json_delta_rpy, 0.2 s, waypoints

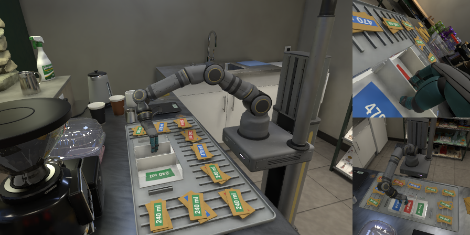R 556 69 41, 2 6 -100, -12 99 6, 15, tips 12 25 104, 18 53 105, 3 53 105. Base. Camera 632 835 509, -20 -89 -40, -97 24 -3

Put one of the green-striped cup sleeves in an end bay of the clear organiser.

{"arm": {"position": {"x": -0.5, "y": -0.2, "z": 44.2}, "grip": 0.37, "thumb": {"thumb_x": 0.0, "thumb_y": -7.3, "thumb_z": 0.6}, "index": {"index_x": 0.0, "index_y": 7.8, "index_z": 0.0}, "middle": {"middle_x": 0.0, "middle_y": 7.8, "middle_z": 0.0}}}
